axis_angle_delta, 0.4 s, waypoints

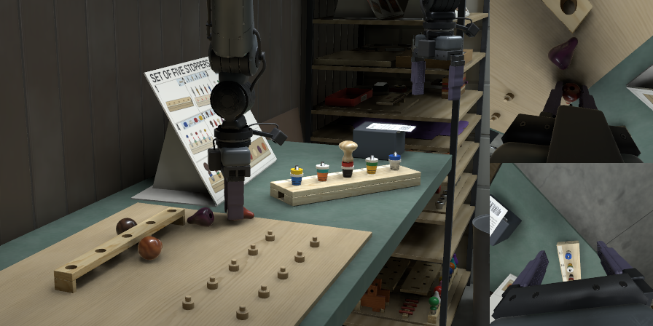R 360 -330 202, 0 0 -100, -96 27 0, 94. L 492 192 29, 0 0 -100, 75 -66 0, 35. Base. Camera -398 1196 439, 63 -74 -23, -76 -65 -1

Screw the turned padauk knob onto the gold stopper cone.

right position: 0.0 0.1 1.3; rotation: 0.02 0.02 1.00 0.3
left position: 0.0 0.0 1.3; gripper: 0.0
base: 0.0 0.0 0.0
